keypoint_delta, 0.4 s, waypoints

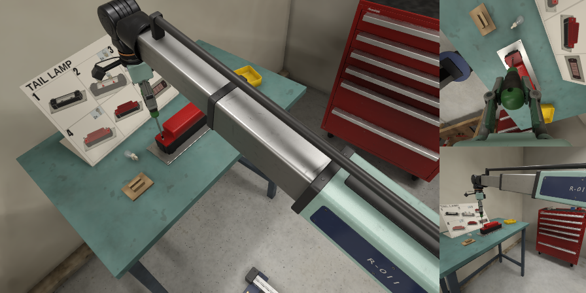R -226 512 585, 0 100 0, -42 0 91, 32. Base. Camera 733, -5 78 62, 100 7 0

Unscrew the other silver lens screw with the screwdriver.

R500504500512499530488499470 B500500500
